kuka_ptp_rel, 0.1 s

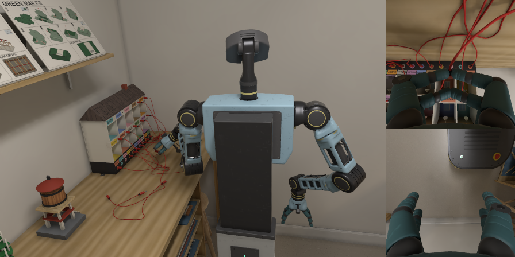R joints -6 32 -44 91 20 -64 -48, 265 -200 657, 0 0 -100, 0 100 0, 112, tips 19 -66 131, 19 66 131, -19 66 131, -19 -66 131. L joints 7 5 25 99 -45 -82 -29, 401 568 939, 0 79 -61, -100 1 0, 2, tips 19 9 109, 19 -9 109, -19 -5 108, -19 5 108. Torso joints 791. Base. Camera -1065 -129 1681, 89 28 -36, 27 -96 -8

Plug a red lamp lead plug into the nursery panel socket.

L: PTP_REL {A1 0.75, A2 1.31, A3 1.40, A4 -3.26, A5 2.06, A6 1.77, A7 -0.34}
L: GRIP(0.0)
L: SET_thumb({thumb_x 0.0, thumb_y -1.5, thumb_z -1.4})
L: SET_index({index_x 0.0, index_y 1.9, index_z -1.5})
L: SET_middle({middle_x 0.0, middle_y 1.7, middle_z -1.6})
L: SET_ring({ring_x 0.0, ring_y -2.3, ring_z -2.5})
